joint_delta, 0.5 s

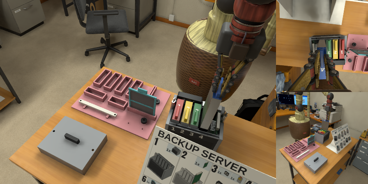R joints -20 1 25 95 0 58 -1, 520 185 328, 0 1 -100, 36 -93 -1, 9. Torso joints 251. Camera 991 269 737, -54 -43 -72, -64 77 2

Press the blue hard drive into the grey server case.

R501506506501496491497491
